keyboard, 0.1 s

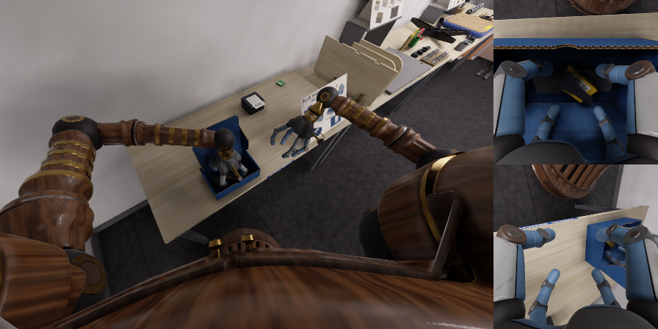R 186 675 475, -49 82 -30, -87 -41 29, 104, tips 0 -62 179, 61 0 178, 0 62 178, -62 0 179. L -95 756 386, -4 100 6, -22 5 -97, 104, tips 0 62 179, 66 0 179, 0 -62 179, -68 0 179. Base. Camera 811, 0 87 49, 100 0 0

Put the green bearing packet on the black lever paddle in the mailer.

L> ring 1 0 0
